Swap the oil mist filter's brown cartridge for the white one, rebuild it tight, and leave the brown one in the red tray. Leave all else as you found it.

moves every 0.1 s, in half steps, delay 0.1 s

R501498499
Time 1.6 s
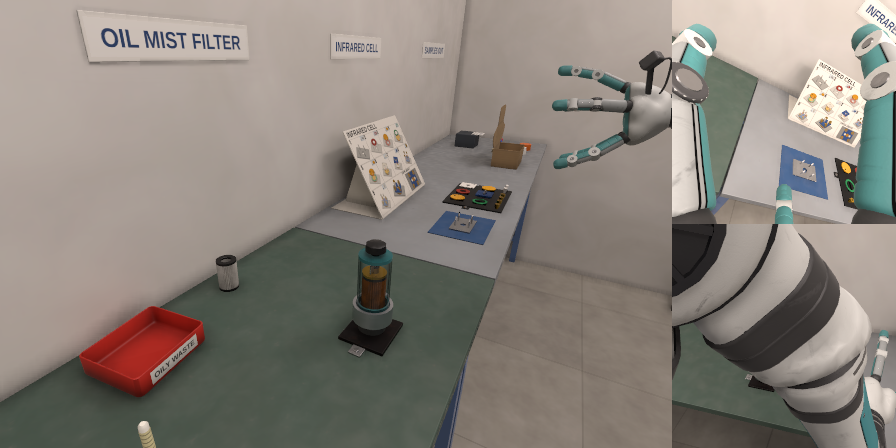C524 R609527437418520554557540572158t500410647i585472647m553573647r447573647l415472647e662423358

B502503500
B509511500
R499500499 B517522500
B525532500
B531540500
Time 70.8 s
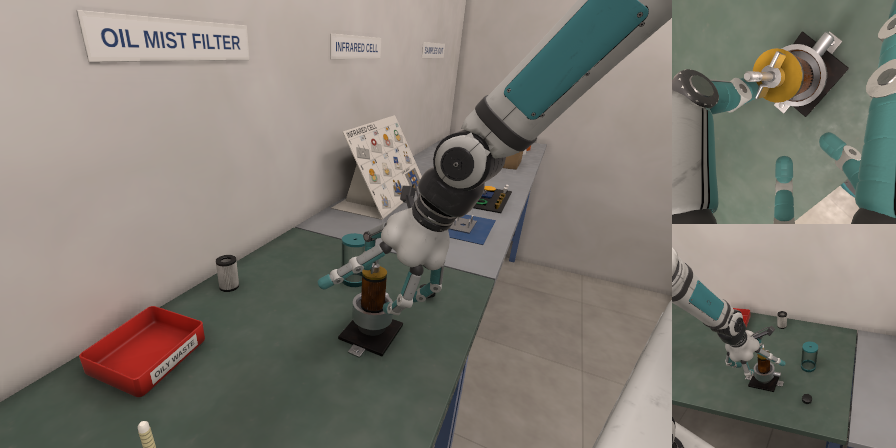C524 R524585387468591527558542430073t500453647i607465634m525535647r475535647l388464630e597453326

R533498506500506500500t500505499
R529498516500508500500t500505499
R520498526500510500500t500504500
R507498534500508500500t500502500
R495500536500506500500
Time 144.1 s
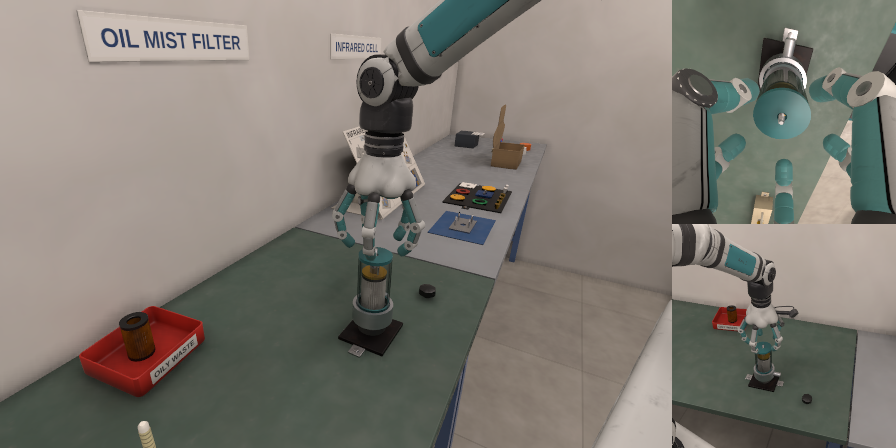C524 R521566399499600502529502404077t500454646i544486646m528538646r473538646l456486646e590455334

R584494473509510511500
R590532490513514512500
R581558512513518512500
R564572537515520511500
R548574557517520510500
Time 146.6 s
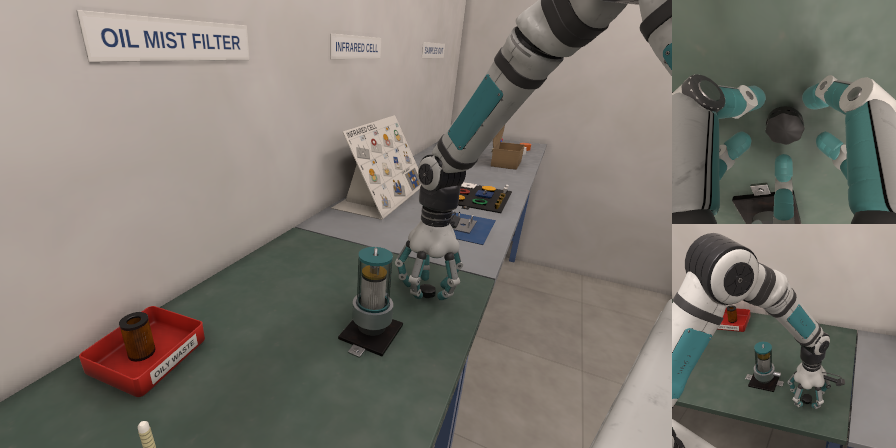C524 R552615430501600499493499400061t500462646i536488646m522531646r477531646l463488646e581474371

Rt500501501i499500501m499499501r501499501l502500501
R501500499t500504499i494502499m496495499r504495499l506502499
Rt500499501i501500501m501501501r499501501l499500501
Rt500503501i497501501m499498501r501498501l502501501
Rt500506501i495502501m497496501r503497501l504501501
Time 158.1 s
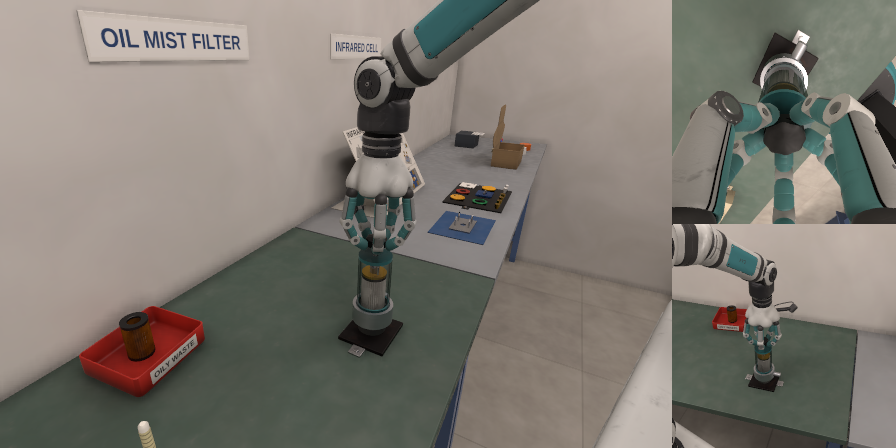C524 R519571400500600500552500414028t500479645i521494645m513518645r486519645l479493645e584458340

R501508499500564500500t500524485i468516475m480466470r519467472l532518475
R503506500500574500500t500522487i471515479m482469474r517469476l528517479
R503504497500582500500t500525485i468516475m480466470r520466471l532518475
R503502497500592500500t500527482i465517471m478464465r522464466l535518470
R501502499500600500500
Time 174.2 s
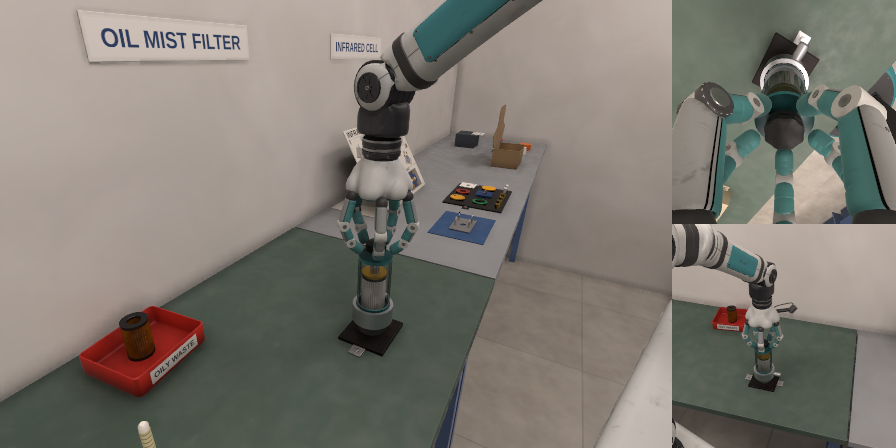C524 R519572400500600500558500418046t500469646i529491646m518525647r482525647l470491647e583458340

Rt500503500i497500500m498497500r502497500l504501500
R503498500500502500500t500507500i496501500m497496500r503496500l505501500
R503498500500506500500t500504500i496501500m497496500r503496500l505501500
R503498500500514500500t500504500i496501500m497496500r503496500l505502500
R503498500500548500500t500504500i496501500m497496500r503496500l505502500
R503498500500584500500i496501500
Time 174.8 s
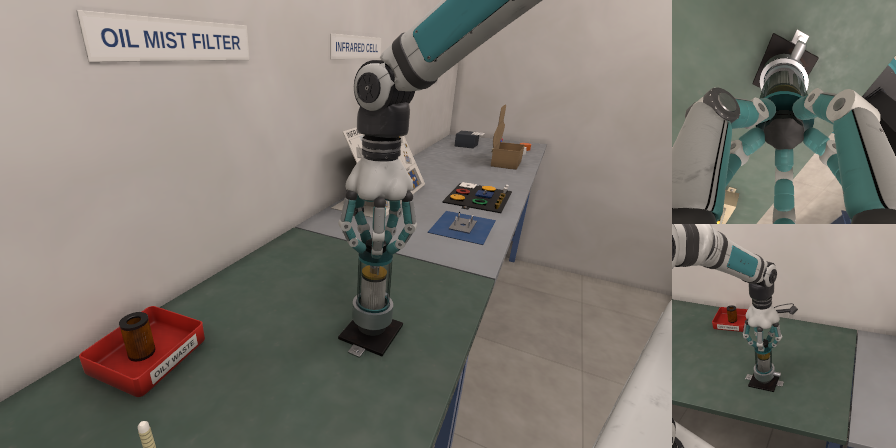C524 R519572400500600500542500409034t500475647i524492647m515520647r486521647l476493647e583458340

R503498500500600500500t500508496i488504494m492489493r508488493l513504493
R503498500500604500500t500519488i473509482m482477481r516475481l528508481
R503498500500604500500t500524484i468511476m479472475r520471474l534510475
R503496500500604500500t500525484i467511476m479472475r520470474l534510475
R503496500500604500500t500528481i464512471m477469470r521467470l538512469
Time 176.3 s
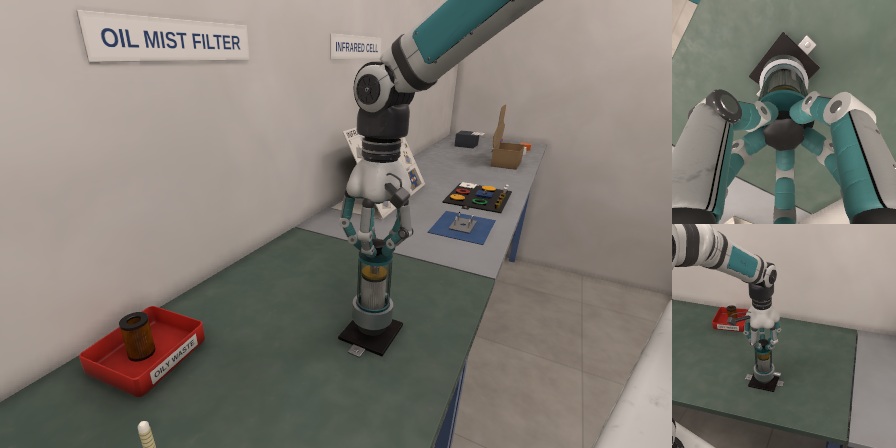C524 R519573400500600500443500582029t500478645i521493645m513518645r488519645l479493646e583458340

R503496500500604500500
R503494500500604500500
R503494500500602500500
R503496500500602500500
R503496500500604500500
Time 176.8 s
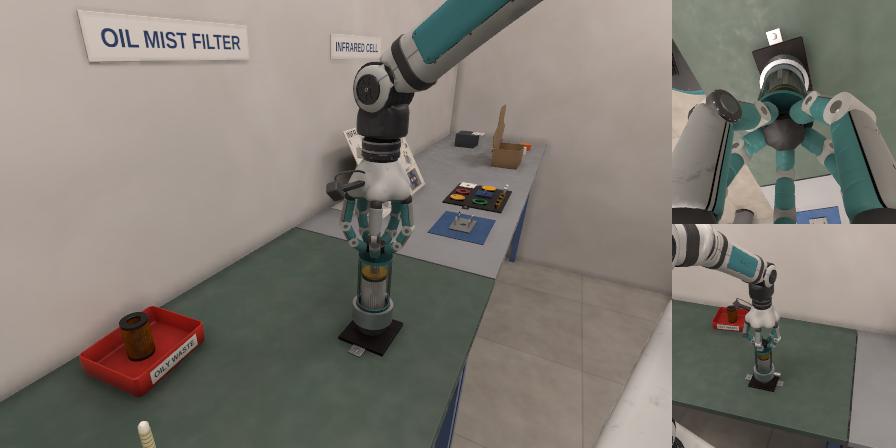C524 R519573400500600500537500593029t500478645i521493645m513518645r488519645l479493646e583458340

R503494500500604500500
R503496500500604500500
R503496500501604501500m476467468r521464467
R503496500500604500500
R503494500500604500500
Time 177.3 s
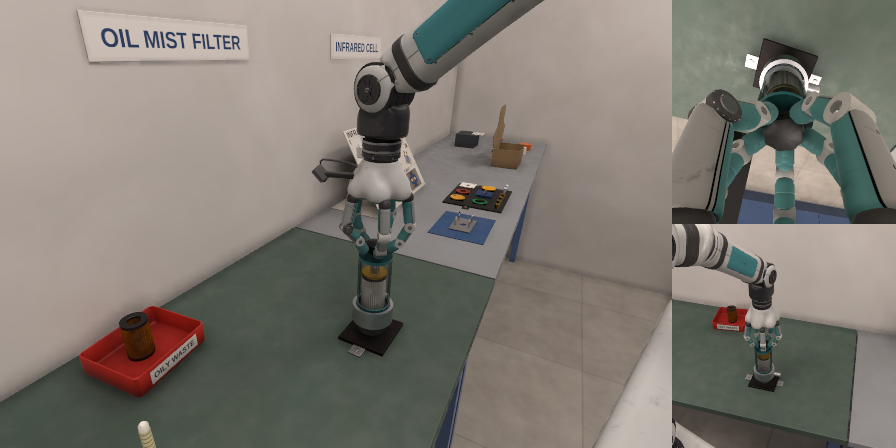C524 R519573400500600500598500520028t500478645i521493645m513518645r488518645l479493646e583458340

R503496500500602500500
R503496500500602500500
R503496500500576500500
R503494500500534500500
Rt500527482i465511474m479469472r520467471l537513470
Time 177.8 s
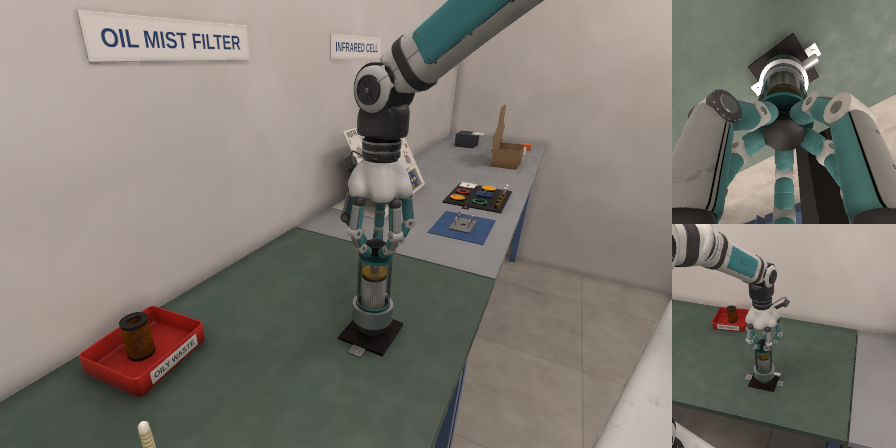C524 R519573400500600500586500449028t500478645i521493645m512518645r487518645l479493646e583458340

Rt500522487i472509481m483475480r516472479l531511478
Rt500521487i473508482m483475481r515473479l530510478
R503496500
Rl530511478
R503494500
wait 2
Rt500516492i480506489m488482488r511480487l523508486
Rt500505498i494502497m496494497r504494497l507503497
R503494500500498500500t500499500i500499500m501500500r500500501l500500501
R503496500500496500500r499500500l499500500
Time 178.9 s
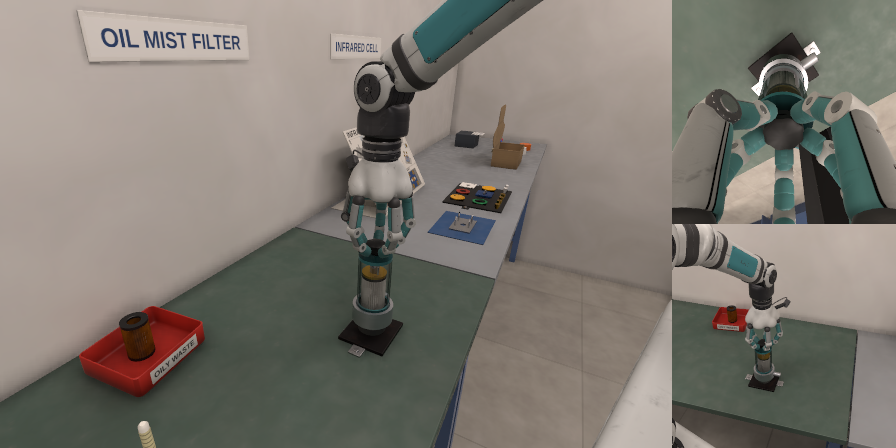C524 R519572400500600500586500449032t500476646i523493646m513519646r486519647l477492647e583458340

R503496500500494500500t500500499i500500499m500500499r500500499
R503496500500486500500t500500499i500500499m500500499r500500499l500500499
R501498499501452501500t500497499i502499499m501502499r499502499l498500499
R501498499501416501500t500496500i504499500m502503500r498503499l497499499
R503498500500400500500t500497500i504498500m503503500
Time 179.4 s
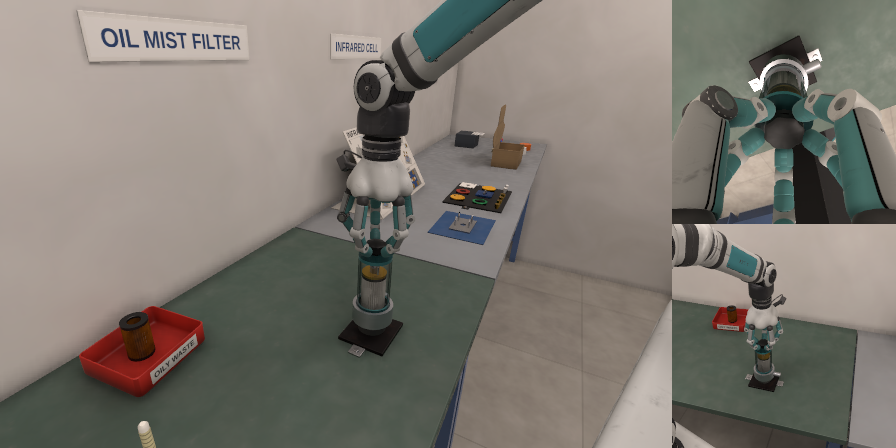C524 R519572400500600500599500484038t500472645i525492645m515522645r484521646l475491646e584458340

R503498500500396500500i502499500r498503500l497499500
R503500500500396500500t500499501i502499501m502502501l497499501
R504498498500396500500t500499501r499502501
R504498498500396500500t500499501
R503498500500398500500t500499500
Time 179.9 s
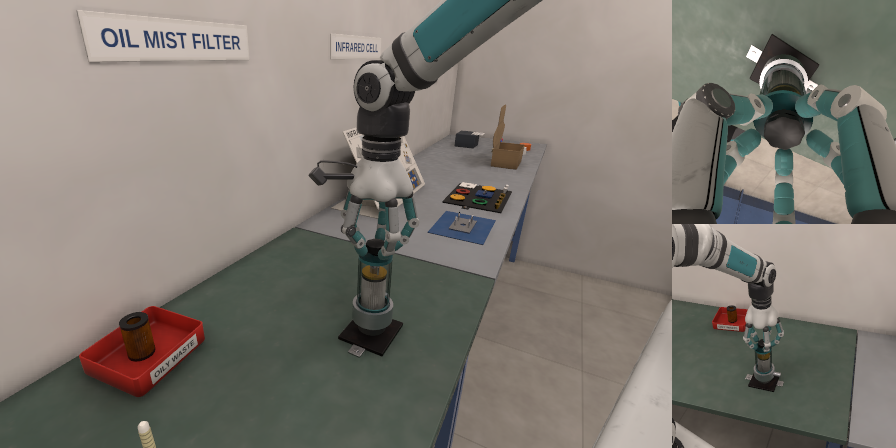C524 R519572400500600500567500574044t500470646i528491646m517525646r482525646l471490647e584458340

R503498500500398500500t500499500m501500500
R503498500500396500500i501500501
R503498500500396500500
R503498500500398500500
R503498500500398500500
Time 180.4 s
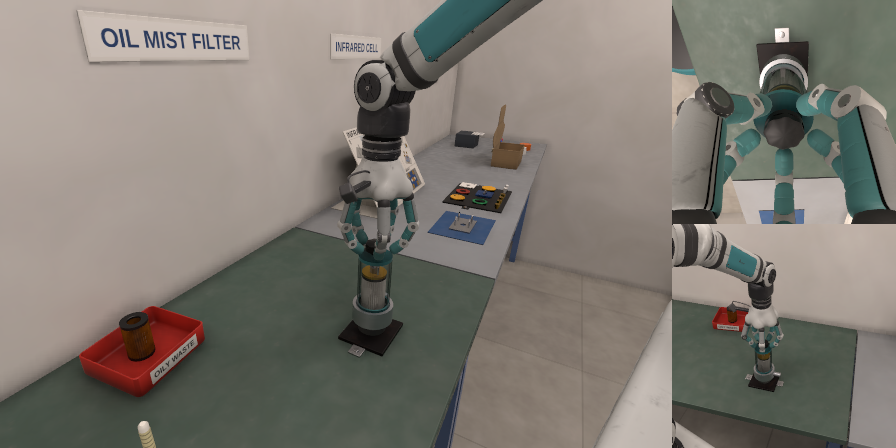C524 R519572400500600500475500597045t500469646i530491647m518525646r482525646l471490647e584458340

R503498500500396500500
R503498500500396500500
R503498500500398500500
R503498500500398500500
R503498500500396500500
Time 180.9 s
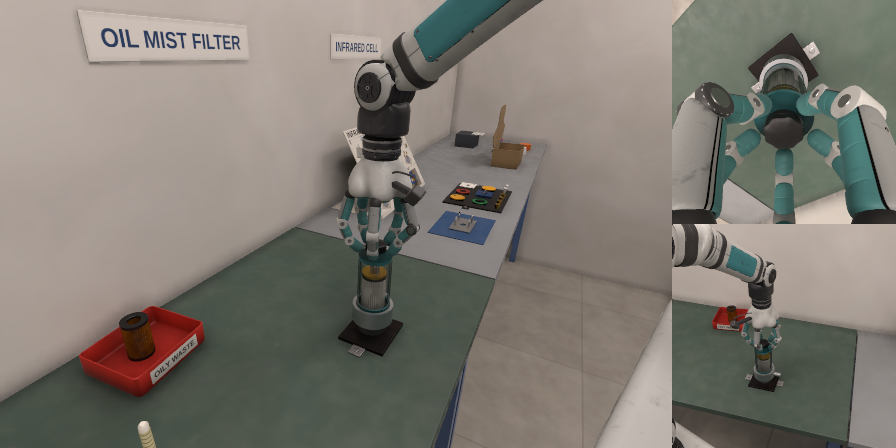C524 R519572400500600500406500533045t500469646i530491647m518525646r482525646l471490647e584458340

R503498500500396500500
R503500500500398500500
R503500500500398500500
R503498500500396500500
R503496500500396500500
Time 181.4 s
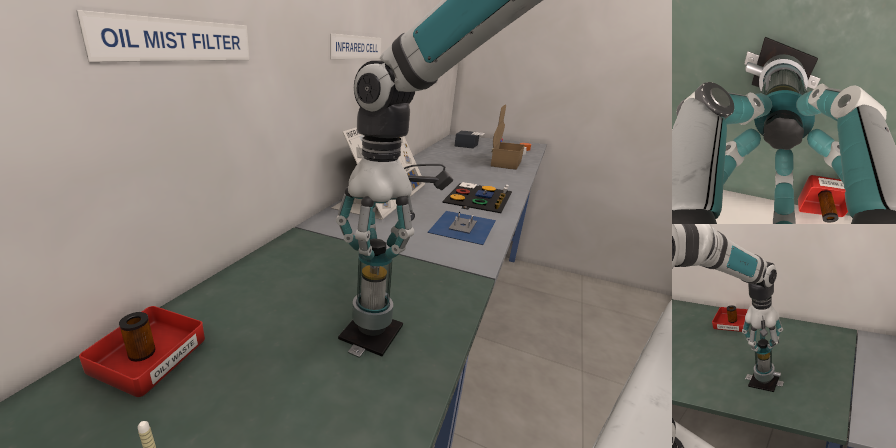C524 R519572400500600500421500439045t500469646i530491647m518525646r482525646l471490647e583458340

R503498500501398501500
R503498500501398501500
R503498500500396500500
R503498500500396500500
R503498500500398500500
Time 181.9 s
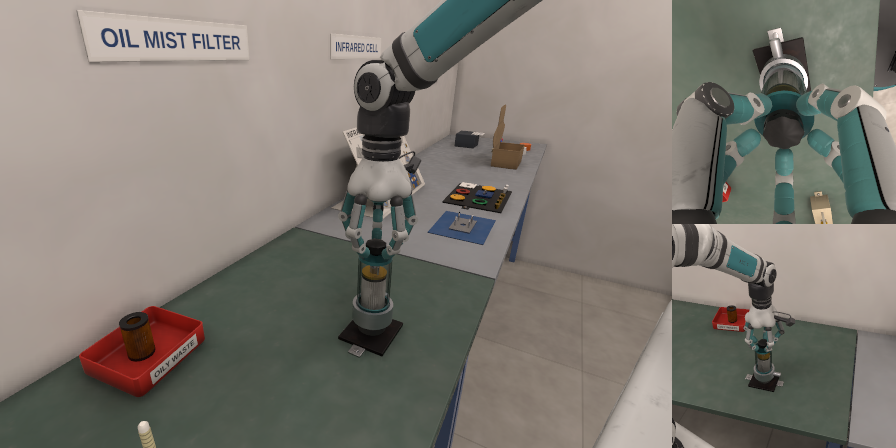C524 R519572400500600500507500400045t500469646i530491647m518525646r482525646l471490647e583458340

R503498500500398500500
R503498500500424500500
R503498500500466500500
hold
hold
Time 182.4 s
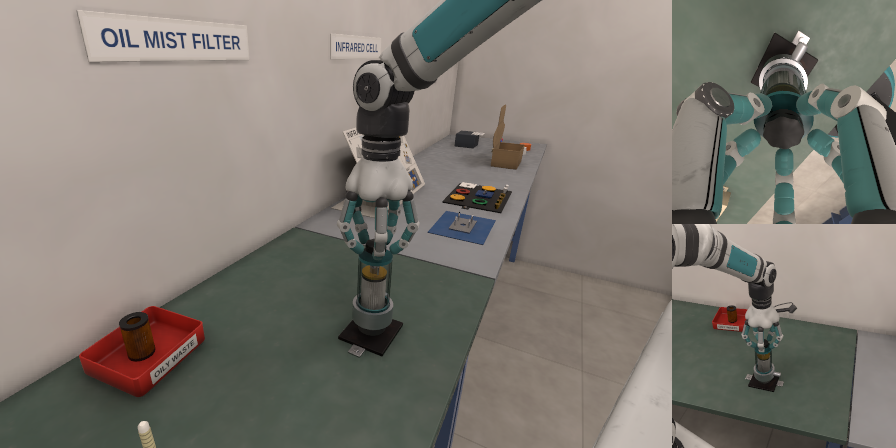C524 R519572400500600500558500418045t500469646i530491647m518525646r482525646l471490647e583458340

hold
hold
R503500500
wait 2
Ri499500500l500501500
Rt500503500i495501500m498497500r502497500l504502500
R503498500499502501500t500507500i494501500m497496500r502496500l505502500
R503498500499506501500t500504500i494502500r502496500l505501500
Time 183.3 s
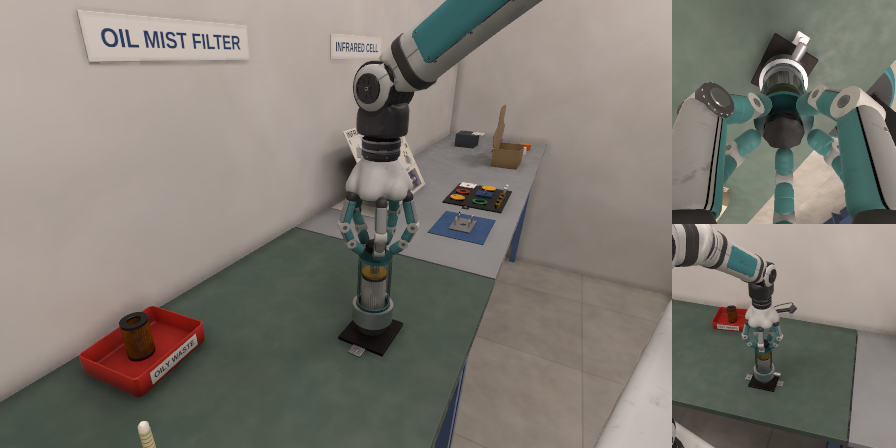C524 R519572400500600500557500418042t500471646i527491647m517523647r483524646l473491647e583458340

R503498500500516500500t500504500i494502500m497496500r503496500l505502500
R503498500500550500500t500504500m497496500r503496500l504501500
R503498500500584500500t500501500i497501499m499499500r501500500l502500499
R503498500500600500500t500510495i482507490m490487492r509487492l517505491
R503500500500602500500t500521487i468511478m481475480r518475480l531509479
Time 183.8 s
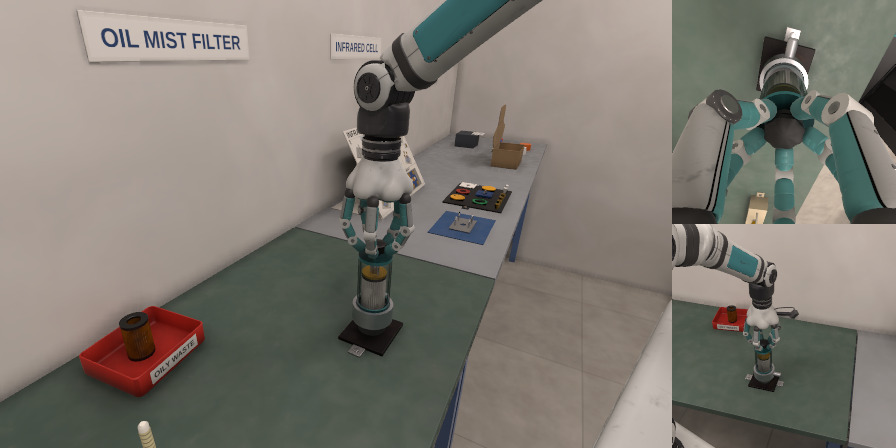C524 R519572400500600500514500401033t500476647i523492648m515520647r486520647l477493647e583458340

R503498500500604500500t500525484i464513472m479472474r520471475l535510474
R503496500500604500500t500525484i463513470m478470473r521470474l536511472
R503496500500604500500t500527481i460514466m476469469r522469471l538511469
R503496500500604500500t500528480i459514464m476468467r523468469l540512467
R503496500500602500500m475467467r523467469
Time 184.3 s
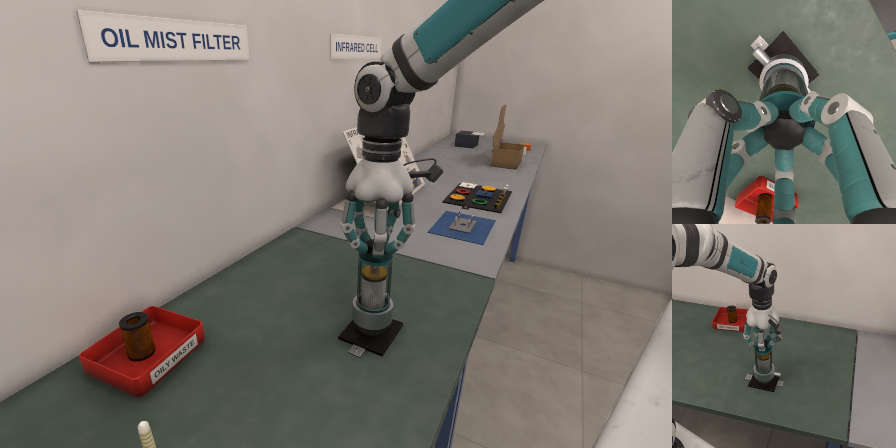C524 R519573400499600500425499434029t500478645i521492647m514518645r487518645l479494645e583458340

R503496500500602500500i459515463l540511467
R503496500499604499500t500528481
R501496499499604499500
R501496499500604500500
R503496500500604500500
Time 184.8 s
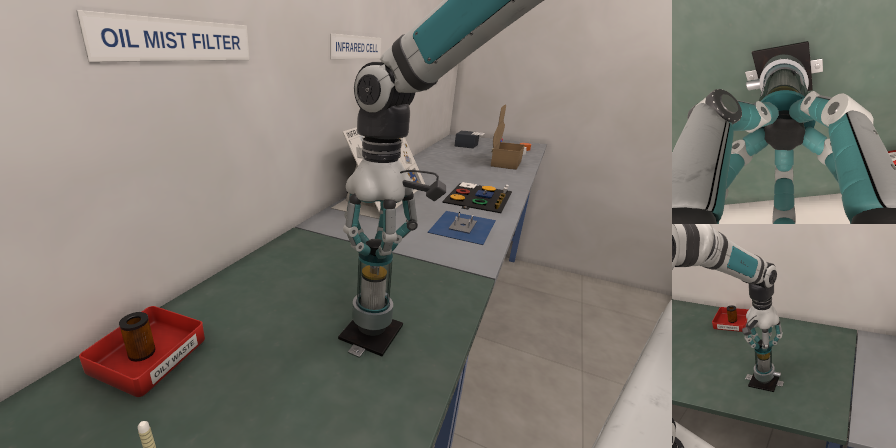C524 R519573400500600500404500526029t500478645i521493646m514518645r487518645l479494645e583458340

R503496500500604500500
R503496500500604500500
R503496500499602501500
R503496500499602501500
R503496500500604500500
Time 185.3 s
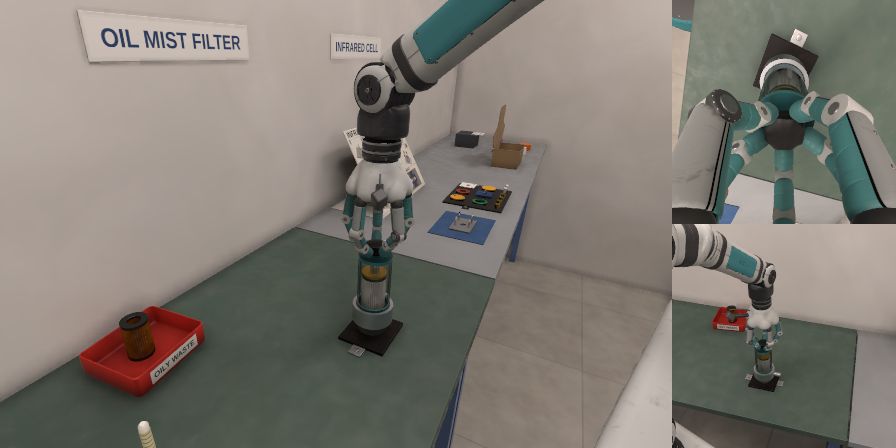C524 R519573400500600500469500595029t500478645i521493646m514518645r487518645l479494645e583458340

R501496501500604500500
R501496501499604501500
R503496500499604501500
R503496500500604500500
R503496500500604500500
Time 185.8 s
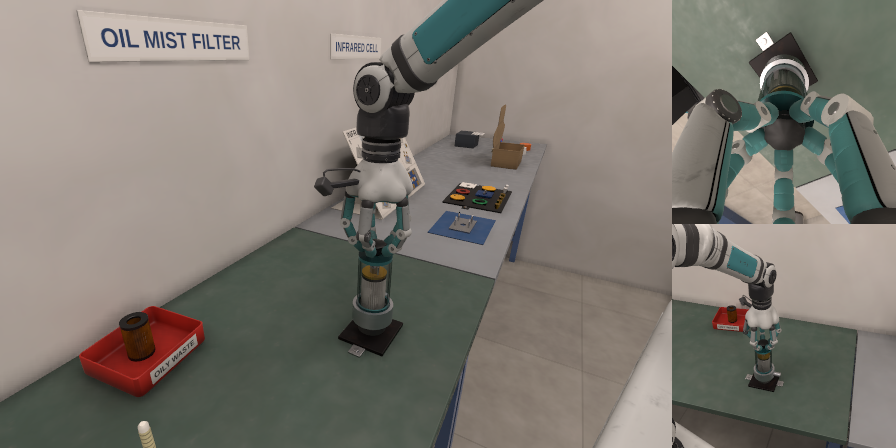C524 R519573400500600500563500578029t500478645i521493646m514518645r487518645l479494645e583458340

R503496500501604501500
R503496500501604501500
R503496500499602501500
R503496500499602501500
R503496500501604501500
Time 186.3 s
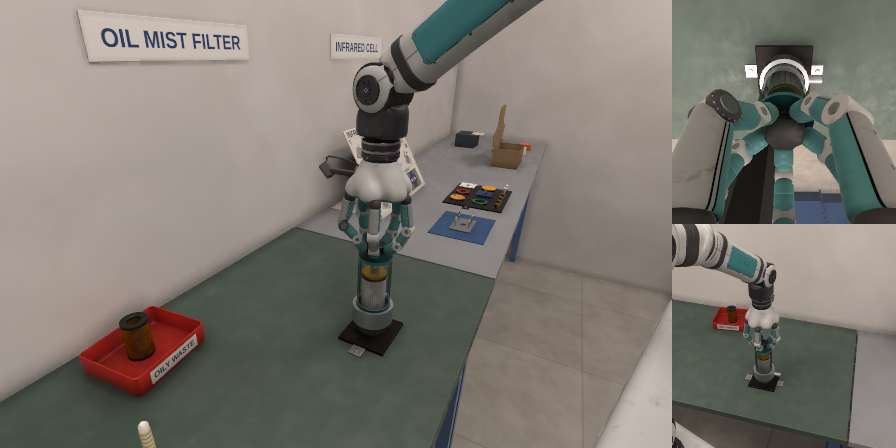C524 R519573400500600499600500491029t500478645i521493646m514518645r487518645l479494645e583458340

R503496500501576501500m474467466r523468470l540510467
R503496500500534500500
Rt500525484i461514467m476470470r522471474l537509471
Rt500520488i467512475m480475478r518477481l531507479
Rt500519489i468512476m481475479r518477482l530507480
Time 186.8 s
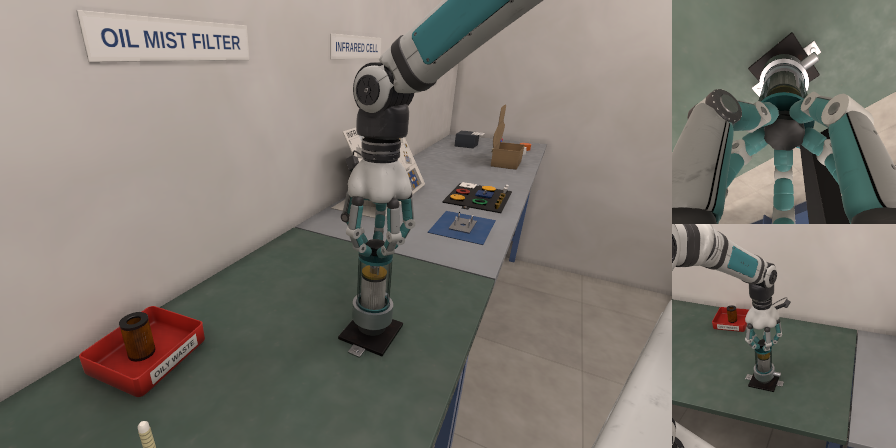C524 R519573400500600499586500449029t500478645i521493646m513518645r487518645l479493646e583458340

hold
hold
R503496500
R503494500
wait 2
Rt500515493i476509485m486482487r513484489l522506487
R503496500501498501500t500504498i492503496m496494497r504495497l507502497
Rt500499500i501500500m500501500r500499500l500499500
R503496500500498500500r500500499
R503496500500494500500m500500499r500500499l500500499
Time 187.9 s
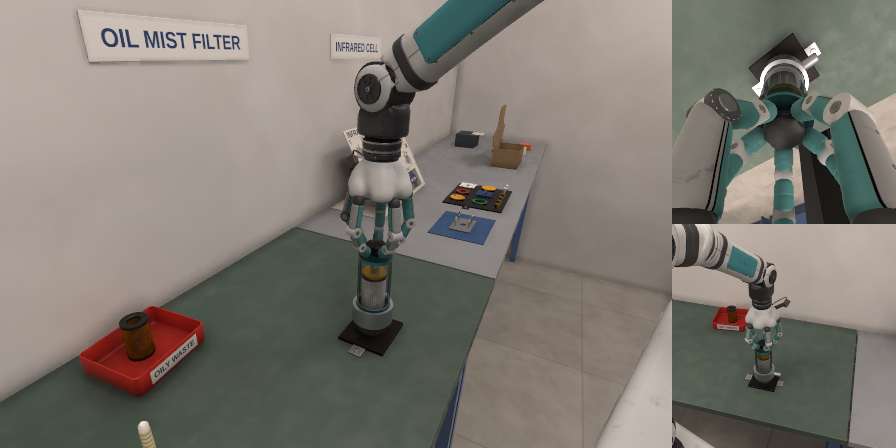C524 R519572400500600500587500450033t500475646i524492647m515520646r485519646l477492647e583458340

R503498500500484500500t500500499i500500499m500500499r500500499l500500499
R503498500500450500500t500497499i502499499m502502499r499502499l498499499
R503498500500416500500t500496500i503498500m503503500r498503500l496499500
R503498500500400500500i503499500r498503500
R503498500500398500500i504499500r499502501l496499501
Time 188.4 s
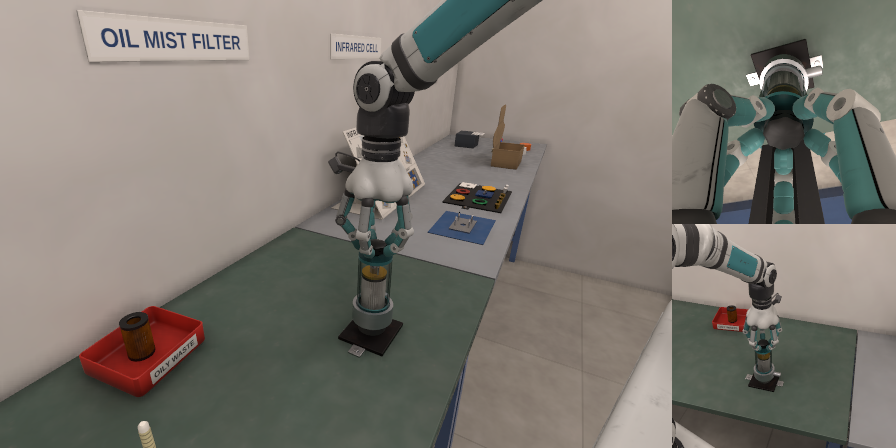C524 R519572400500600500600500504040t500472645i526491647m517523646r483522645l473491646e583458340

R503498500500398500500t500499501m501502501r499502501
R503498500499396501500t500498501
R503498500499396501500r499501501
R503498500501398501500r499501501
R503498500501398501500
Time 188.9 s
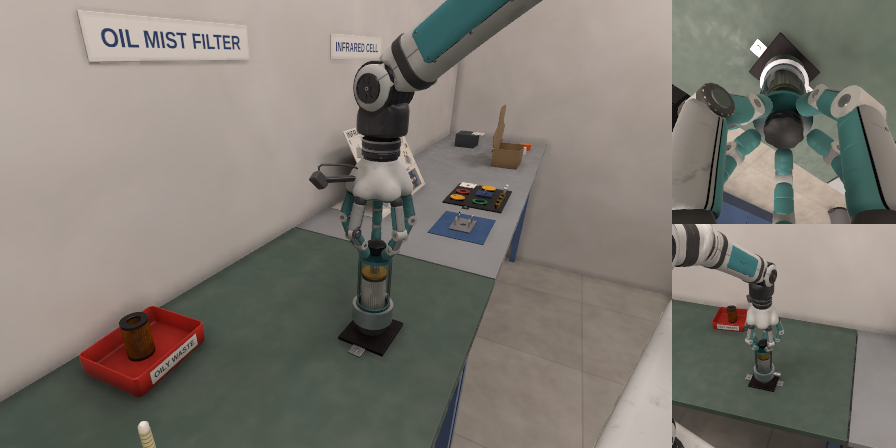C524 R519572400500600500552500586045t500470646i529491647m518524647r482524646l471490647e583458340

R503498500500396500500
R503498500500396500500
R503498500500396500500
R504498498500398500500
R503498500500398500500
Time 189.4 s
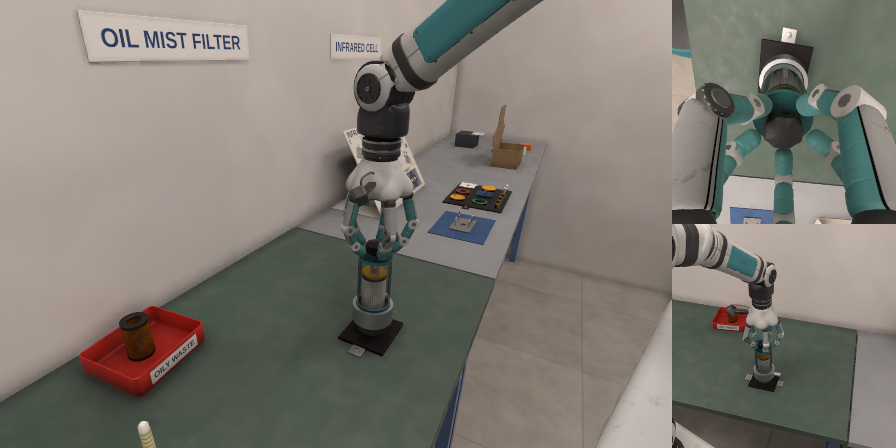C524 R519572400500600500457500590045t500470646i529491647m518524647r482525647l471490647e583458340

R503498500500396500500
R503498500500396500500
R503498500500398500500
R503498500500398500500
R503500500500396500500
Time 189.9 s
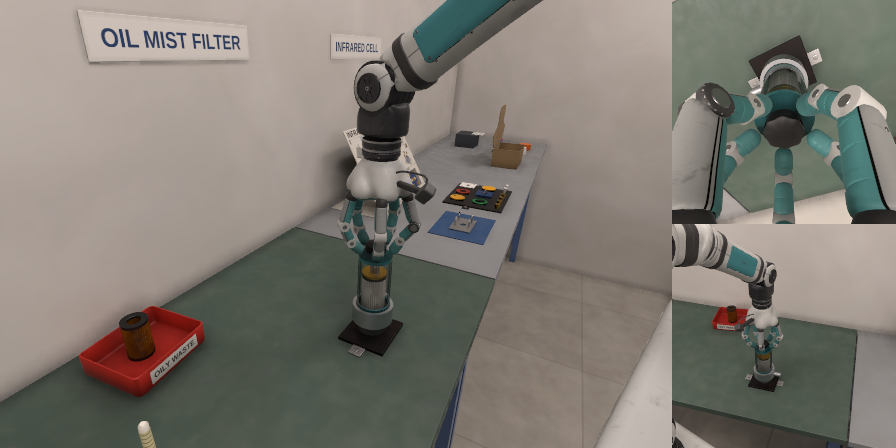C524 R519572400500600500401500514045t500470646i529491647m518524647r482525647l471490647e583458340

R503498500500396500500
R503498500500398500500
R503498500500398500500
R503498500500396500500
R503498500500396500500
